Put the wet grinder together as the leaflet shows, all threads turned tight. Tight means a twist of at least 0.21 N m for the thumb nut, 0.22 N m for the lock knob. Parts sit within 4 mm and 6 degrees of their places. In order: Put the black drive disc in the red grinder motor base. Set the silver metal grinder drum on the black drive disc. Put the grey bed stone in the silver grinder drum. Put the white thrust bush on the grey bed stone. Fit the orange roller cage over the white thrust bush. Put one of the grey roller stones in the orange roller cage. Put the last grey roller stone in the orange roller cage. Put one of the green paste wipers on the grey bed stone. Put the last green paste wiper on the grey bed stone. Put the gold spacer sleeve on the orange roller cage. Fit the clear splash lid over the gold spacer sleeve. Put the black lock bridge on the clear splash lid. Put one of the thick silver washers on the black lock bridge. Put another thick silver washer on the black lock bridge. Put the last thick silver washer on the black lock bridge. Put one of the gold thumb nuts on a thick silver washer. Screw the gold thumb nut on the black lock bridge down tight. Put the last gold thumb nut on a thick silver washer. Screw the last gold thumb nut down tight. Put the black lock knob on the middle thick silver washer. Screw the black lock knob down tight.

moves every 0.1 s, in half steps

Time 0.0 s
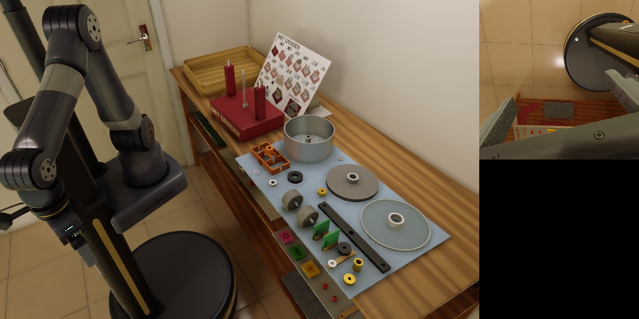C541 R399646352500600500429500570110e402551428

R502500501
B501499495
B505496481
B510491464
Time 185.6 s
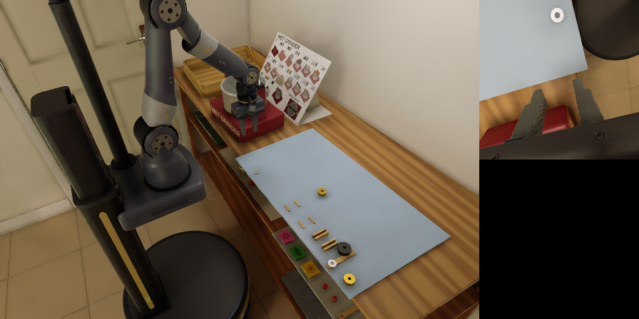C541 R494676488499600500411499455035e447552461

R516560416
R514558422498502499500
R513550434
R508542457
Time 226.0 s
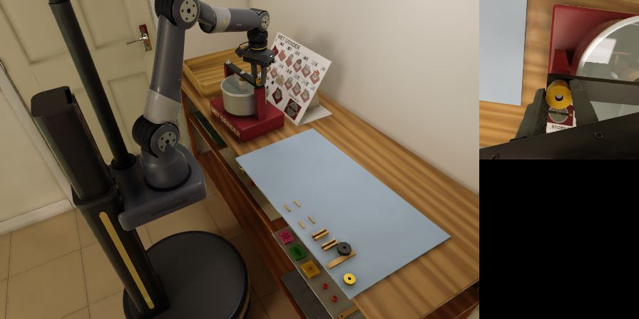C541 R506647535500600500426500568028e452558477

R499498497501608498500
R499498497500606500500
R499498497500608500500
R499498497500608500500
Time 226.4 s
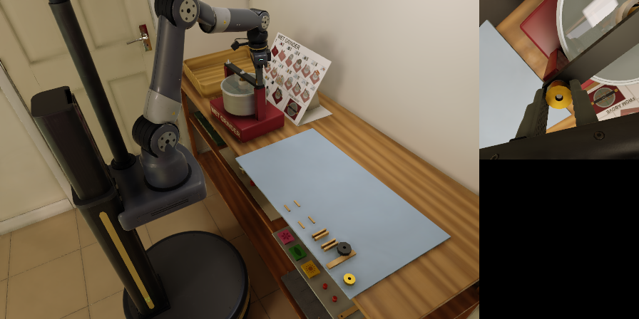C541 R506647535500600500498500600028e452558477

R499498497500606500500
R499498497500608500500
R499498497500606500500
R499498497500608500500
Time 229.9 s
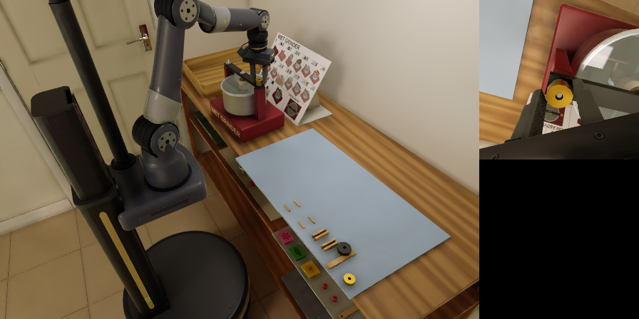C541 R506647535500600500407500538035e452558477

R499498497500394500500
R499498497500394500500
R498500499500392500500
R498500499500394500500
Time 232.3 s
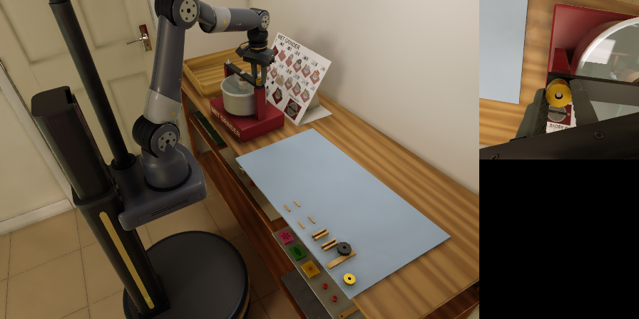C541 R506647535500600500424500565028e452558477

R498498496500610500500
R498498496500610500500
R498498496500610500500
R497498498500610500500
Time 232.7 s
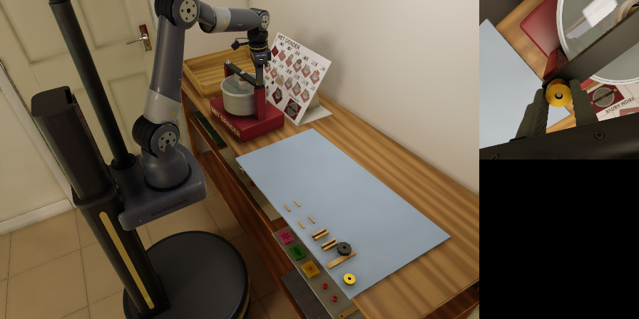C541 R506647535500600500497500600028e452558477

R497498498500610500500
R497496498500612500500
R497496498500610500500
R497496498500612500500
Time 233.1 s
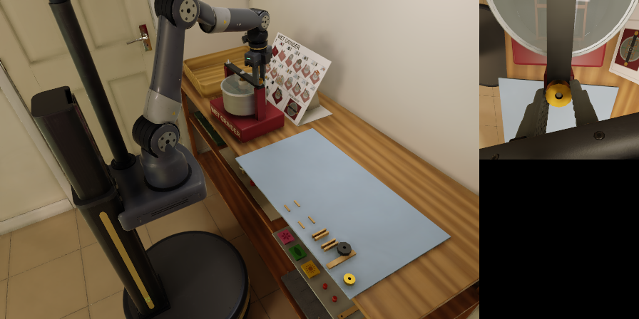C541 R506647534500600500573500569028e452558477

R497496498500610500500
R498496499500606500500
R498496499500588500500
R498496499500558500510
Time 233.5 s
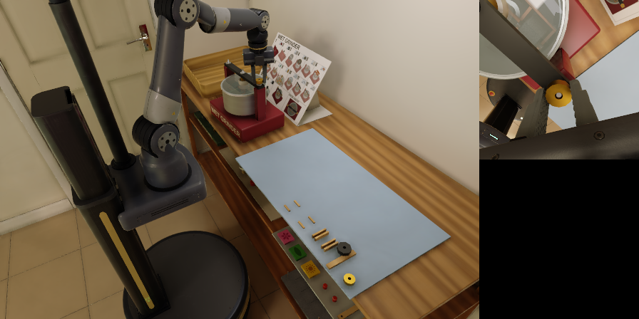C541 R506647534500600500600500500028e452558477

R498496499500510500507
R498496499500464500500
R499500497500426500500
R499500497500400500500
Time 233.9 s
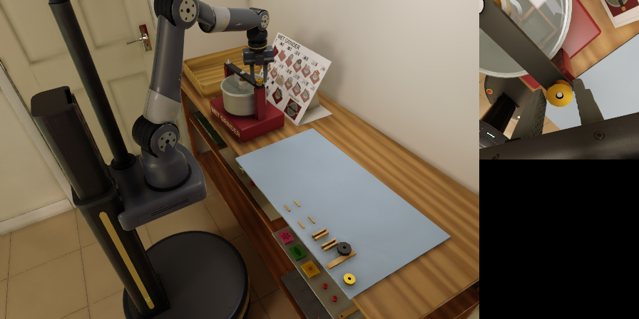C541 R506647535500600500598500519035e451558477

R499498497500390500500
R499498497500390500500
R499500497500390500500
R499500497500392500500
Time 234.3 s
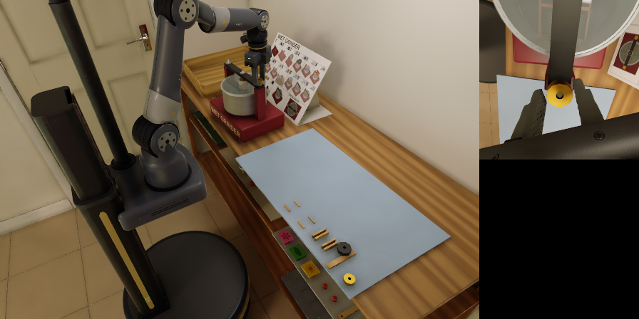C541 R506647534500600500552500585035e451557477

R498498499500392500500
R498498499500392500500
R501498498500392500500
R501498498500390500500
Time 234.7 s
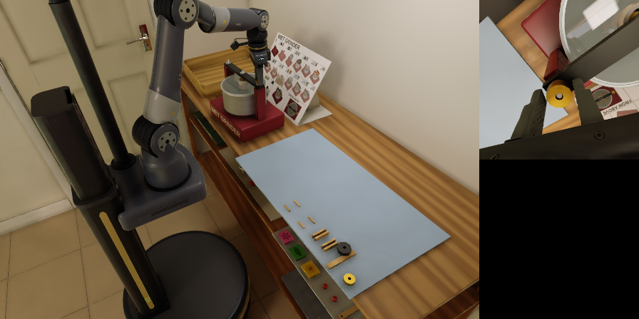C541 R506647535500600500473500596035e451557477

R499500497500390500500
R499500497500388500500
R499498497498390499500
R498498499498392499500
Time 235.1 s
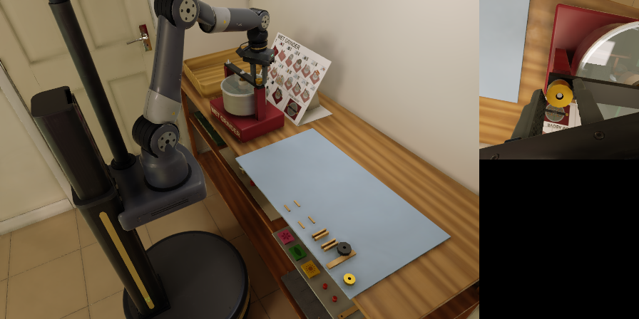C541 R506647534500600500411500546035e451558477

R498498499500392500500
R499500497500390500500
R499500497500390500500
R499498497500390500500
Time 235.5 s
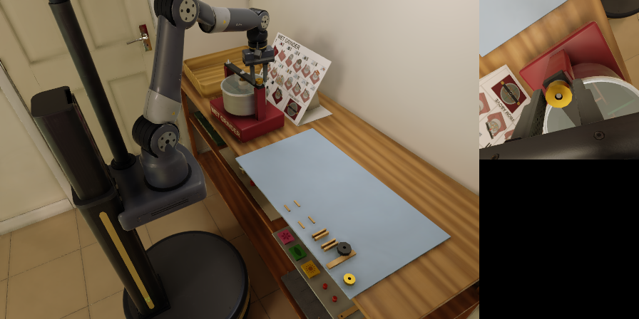C541 R506647534500600500406500466035e451558477

R499498497500388500500
R499498497500390500500
R498498499500392500500
R498498499500392500500
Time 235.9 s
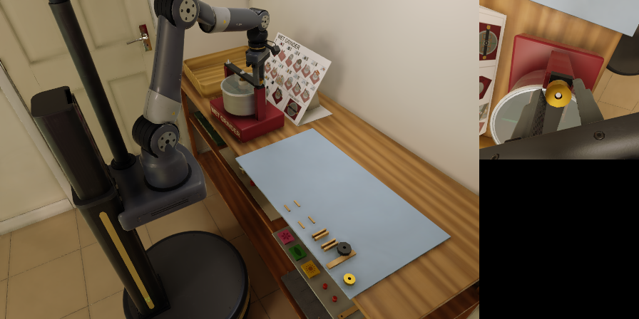C541 R506647534500600500462500407035e451558477

R499500497500392500500
R501500498500394500500
R501500498500412500500
R499498497500436500500
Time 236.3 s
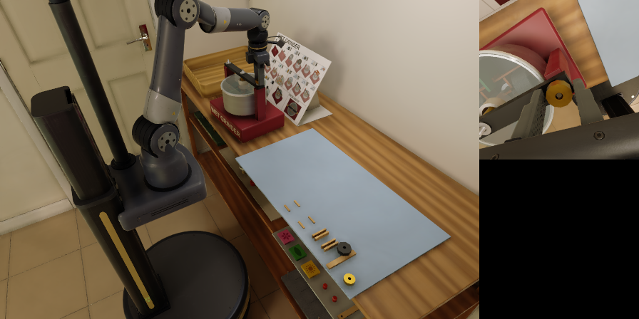C541 R506647535499600500535500406035e452558477

R499498497500466500500
hold
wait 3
R498500499
hold
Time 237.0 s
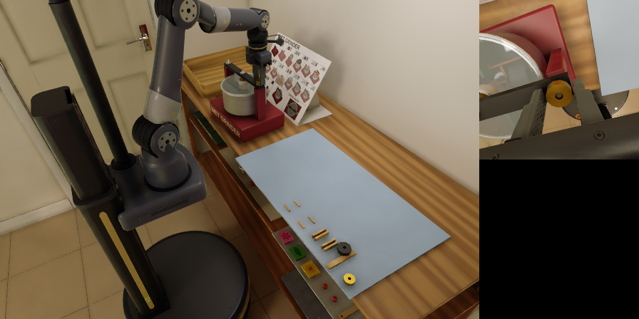C541 R506647535499600500549500413035e452558477

hold
R499500497
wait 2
R499498497501522498465
R499498497501548498500
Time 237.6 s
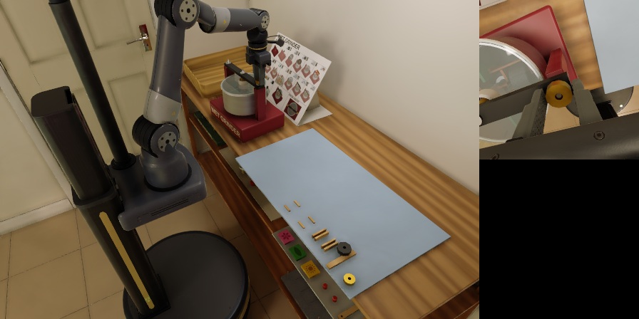C541 R506647534500600500538500408029e452558477

R498498499500574500500
R499500497500594500500
R499500497500604500500
R499498497500606500500
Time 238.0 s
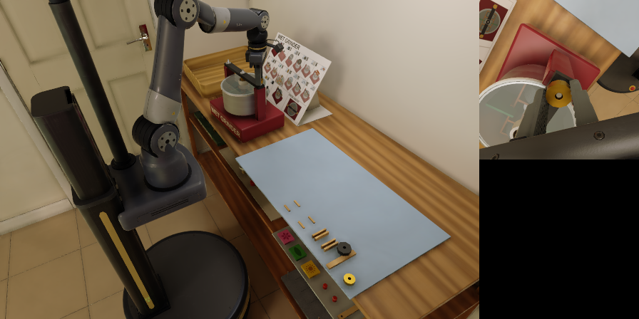C541 R506647535500600500469500405028e452558477

R499498497500606500500
R499498497500606500500
R499498497500608500500
R499498497500608500500
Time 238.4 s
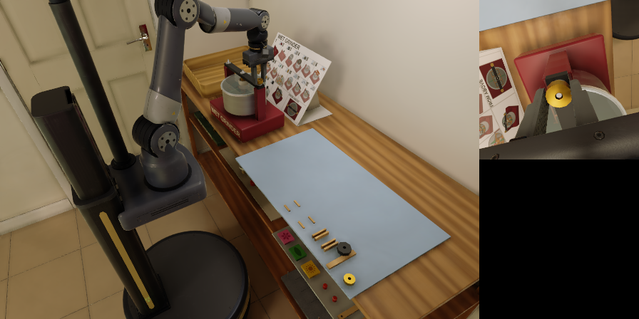C541 R506647535500600500410499456028e452558477

R499498497500608500500
R499498497501606498500
R499498497501604498500
R498498496500606500500
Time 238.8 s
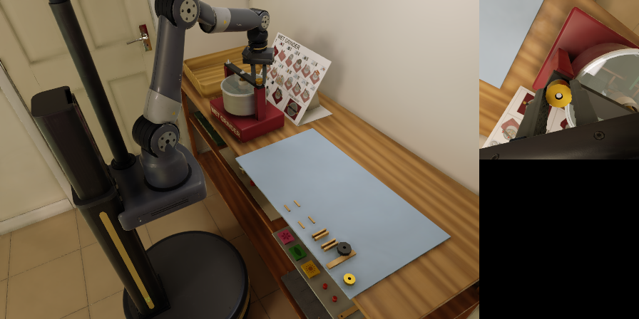C541 R506647535500600500406500534028e452558477

R498498496500608500500
R498498496500606500500
R498498496500608500500
R498498496500608500500
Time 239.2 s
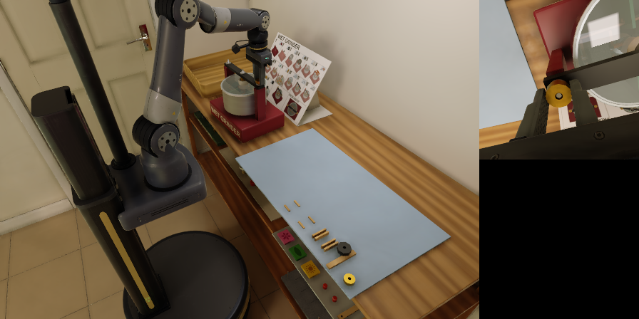C541 R506647535499600500459500591028e452558477

R497498498500606500500
R497498498500608500500
R497498498500606500500
R497498498500606500500
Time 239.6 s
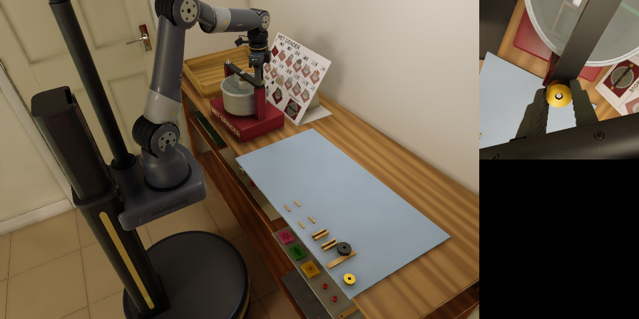C541 R506647535499600500538500592028e452558477

R497498498500606500500
R498498499500606500500
R498498499500608500500
R499498497500604500500
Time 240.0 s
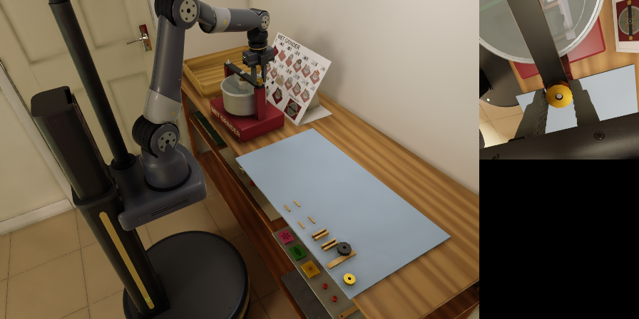C541 R506647535500600500593500538029e452558477

R499498497500584500500
R498498499500562500500
R498498499500536500500
hold
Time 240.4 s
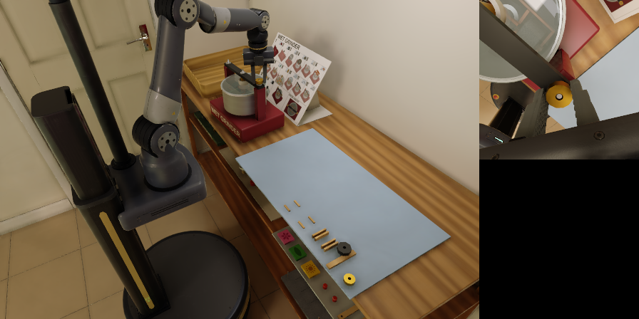C541 R506647535500600500600500500029e452558477

hold
R498498496500520500500
R498498496500540500500
R499498497500548500500
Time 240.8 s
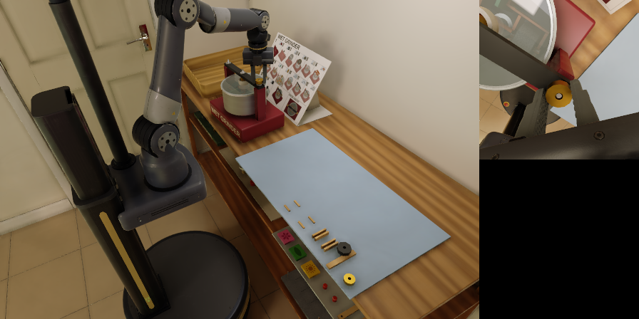C541 R506647535500600500598500482029e452558477

R498498499500544500500
R498498499500526500500
R499498497500510500500
hold
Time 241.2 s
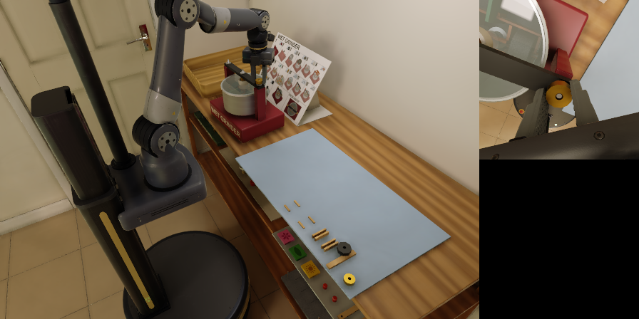C541 R506647535500600500594500467029e452558477

hold
R498498496500502500510
hold
hold
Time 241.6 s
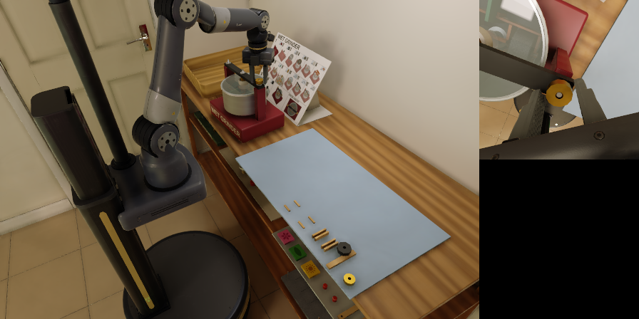C541 R506647534500600500594500466039e452558477

hold
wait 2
R500484500
R499470494500498500500
R500464468500486500500
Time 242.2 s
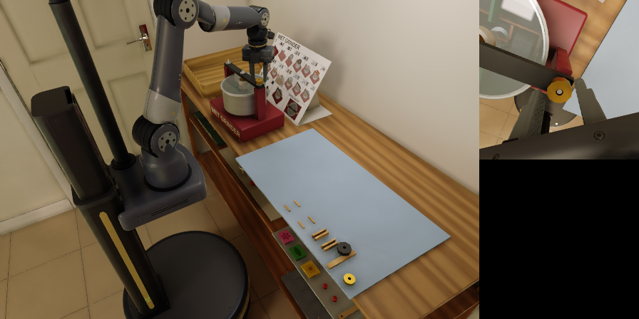C541 R506644534500600500594500466039e451557477

R502464441500474500500
R501470416500462500500
R501480399500452500500
R505488390500448500500
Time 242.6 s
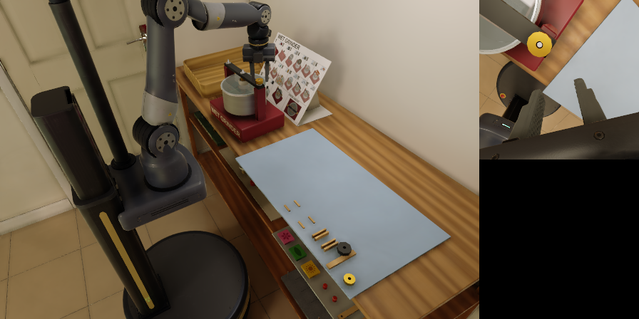C541 R506638518500600500600500493039e445553466

R509494390500448500500
R513500395500448500500
R517506393500446500500
R519512394498446499500
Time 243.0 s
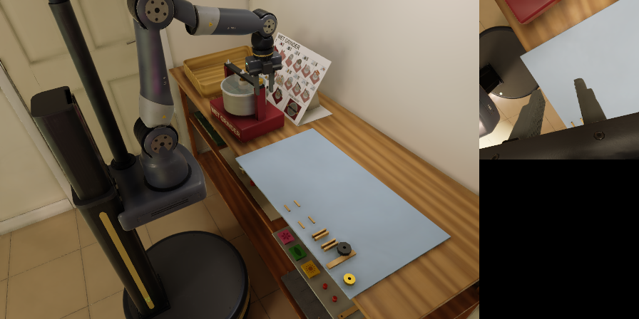C541 R509638494500600501595500532039e439550457

R522518396498448499503
R527524400498448499500
R529532401497448501500
R532536403497450501500
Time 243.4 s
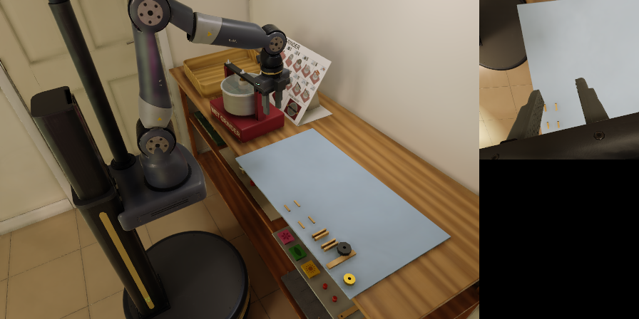C541 R515643472500600501575500566042e440550452

R532538403500450500500
R534538404500450500500
R533536406498450499500
R533536406498450499500
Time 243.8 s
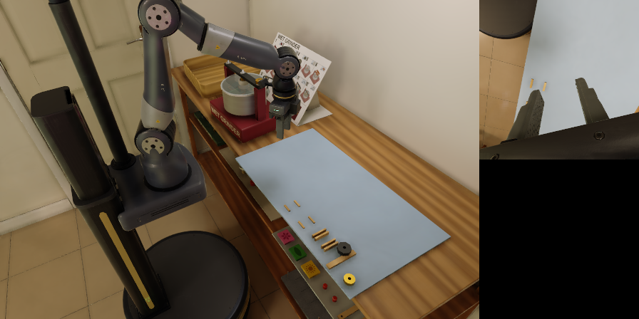C541 R522651452499600501545499589042e449552449

R534538404498450499500
R534538404498450499500
R533538406498450499500
R532538403498448499500
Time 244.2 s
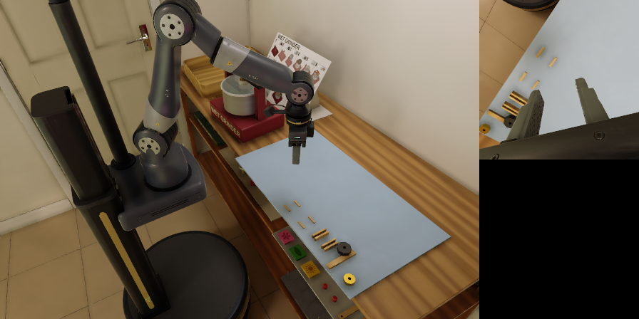C541 R529660431500600501509499600042e459556442

R533538406498450499500
R533538406498450499500
R533538406498450499500
R533536406500450500500
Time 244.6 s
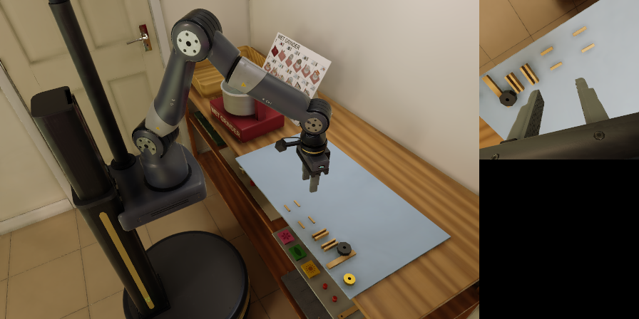C541 R537668410500600501472499596042e470563432

R533536406500450500503
R533538406498450499500
R531538405498450499500
R531536408498450499500
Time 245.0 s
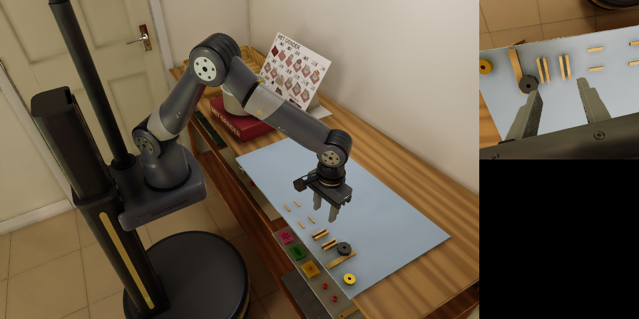C541 R544677390500600501439499579045e480573420

R533538406498450499500
R531538408498450499500
R530536409498450499500
R529534415498454499500
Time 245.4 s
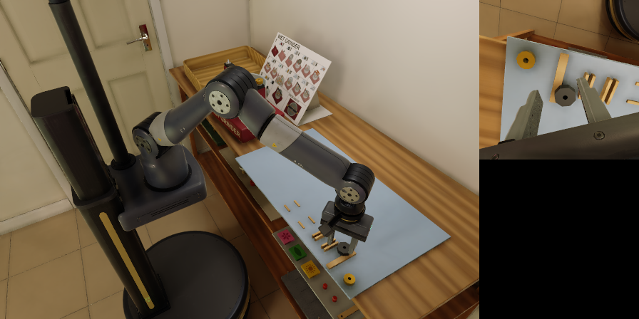C541 R552685369500600501413499550045e487588408

R523532426498462499500
R514528454498476499500
R506524480500488500500
R503514495
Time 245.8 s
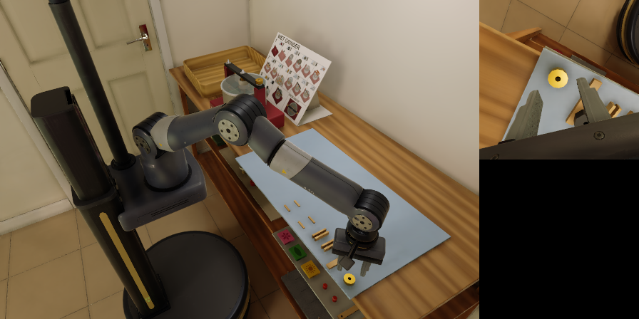C541 R556692358500600501405499532045e491600401

hold
R499498502
hold
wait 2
R498498503
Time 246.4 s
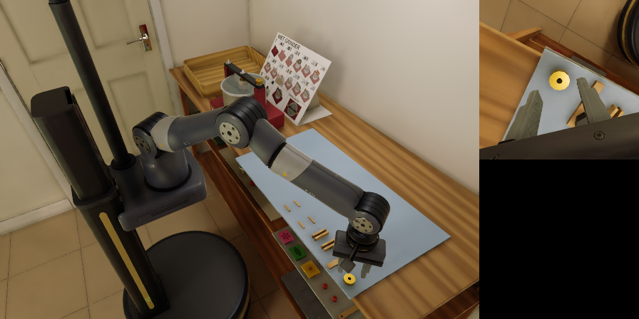C541 R556693358500600501405499532045e491601401

R497496505
hold
R499498502
hold
hold
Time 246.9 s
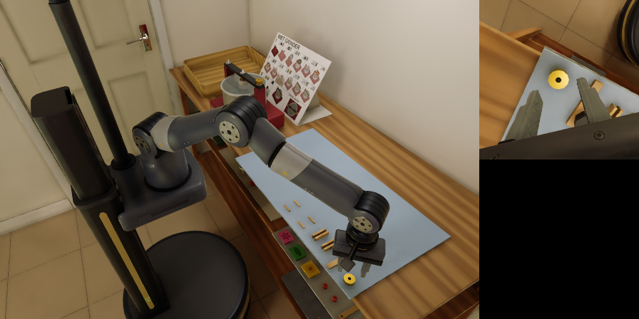C541 R556693358500600501405499532045e491601401

R499508502
R499520502498498499500
R499532502
R499538502500498500500
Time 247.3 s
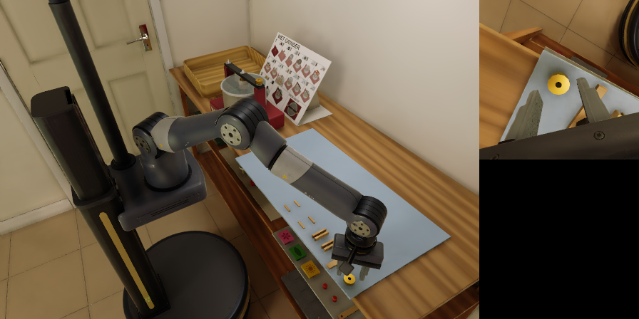C541 R556698358500600500405500531045e492602401

R499536502
R499528502
R499520502
R499516502
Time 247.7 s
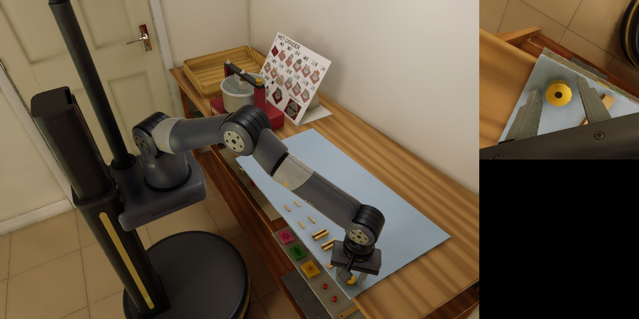C541 R556704358500600500405500530045e493606400

R499508502
hold
R499498502500500500460
R499498502500500500460
